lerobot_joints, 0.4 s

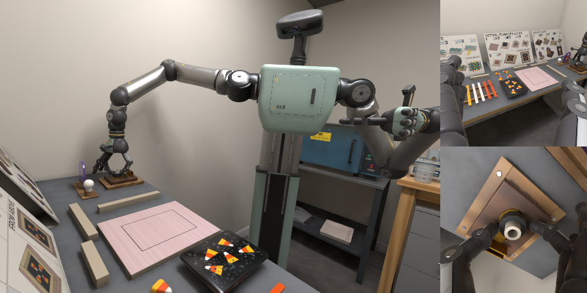R joints 39 107 -77 88 -54 14 161, 239 -711 54, 1 0 -100, 13 -99 0, 41, tips 0 -30 144, 23 84 142, 0 29 146, -23 85 142. L joints -5 32 28 143 -66 13 153, 424 137 346, 47 -88 -7, -88 -47 -5, 126, tips 0 76 145, 23 -74 147, 0 -74 147, -23 -74 147. Torso joints 822. Base. Camera 1000 -163 338, -98 -14 -17, -16 98 8
{"right_j1.pos": 39.1, "right_j2.pos": 106.5, "right_j3.pos": -76.6, "right_j4.pos": 88.4, "right_j5.pos": -53.7, "right_j6.pos": 13.9, "right_j7.pos": 160.9, "right_grip.pos": 33, "right_thumb_x.pos": 0.0, "right_thumb_y.pos": -30.0, "right_thumb_z.pos": 144.1, "right_index_x.pos": 23.0, "right_index_y.pos": 83.7, "right_index_z.pos": 142.4, "right_middle_x.pos": 0.0, "right_middle_y.pos": 28.8, "right_middle_z.pos": 146.0, "right_ring_x.pos": -23.0, "right_ring_y.pos": 85.3, "right_ring_z.pos": 142.1, "left_j1.pos": -5.3, "left_j2.pos": 32.2, "left_j3.pos": 28.1, "left_j4.pos": 142.6, "left_j5.pos": -66.3, "left_j6.pos": 12.8, "left_j7.pos": 153.3, "left_grip.pos": 100, "left_thumb_x.pos": 0.0, "left_thumb_y.pos": 75.8, "left_thumb_z.pos": 144.9, "left_index_x.pos": 23.0, "left_index_y.pos": -74.1, "left_index_z.pos": 146.5, "left_middle_x.pos": 0.0, "left_middle_y.pos": -74.1, "left_middle_z.pos": 146.5, "left_ring_x.pos": -23.0, "left_ring_y.pos": -74.1, "left_ring_z.pos": 146.5, "t1.pos": 822.4, "forward.pos": 0.0, "left.pos": 0.0, "turn_left.pos": 0.0}

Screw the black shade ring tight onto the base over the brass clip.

{"right_j1.pos": 31.4, "right_j2.pos": 107.8, "right_j3.pos": -71.8, "right_j4.pos": 89.7, "right_j5.pos": -50.3, "right_j6.pos": 15.3, "right_j7.pos": 115.8, "right_grip.pos": 34, "right_thumb_x.pos": 0.0, "right_thumb_y.pos": -31.0, "right_thumb_z.pos": 145.1, "right_index_x.pos": 23.0, "right_index_y.pos": 99.8, "right_index_z.pos": 132.2, "right_middle_x.pos": 0.0, "right_middle_y.pos": 29.1, "right_middle_z.pos": 146.4, "right_ring_x.pos": -23.0, "right_ring_y.pos": 101.0, "right_ring_z.pos": 130.9, "left_j1.pos": -5.3, "left_j2.pos": 32.2, "left_j3.pos": 28.1, "left_j4.pos": 142.6, "left_j5.pos": -66.3, "left_j6.pos": 12.8, "left_j7.pos": 153.3, "left_grip.pos": 100, "left_thumb_x.pos": 0.0, "left_thumb_y.pos": 75.8, "left_thumb_z.pos": 144.9, "left_index_x.pos": 23.0, "left_index_y.pos": -74.1, "left_index_z.pos": 146.5, "left_middle_x.pos": 0.0, "left_middle_y.pos": -74.1, "left_middle_z.pos": 146.5, "left_ring_x.pos": -23.0, "left_ring_y.pos": -74.1, "left_ring_z.pos": 146.5, "t1.pos": 822.4, "forward.pos": 0.0, "left.pos": 0.1, "turn_left.pos": 0.0}
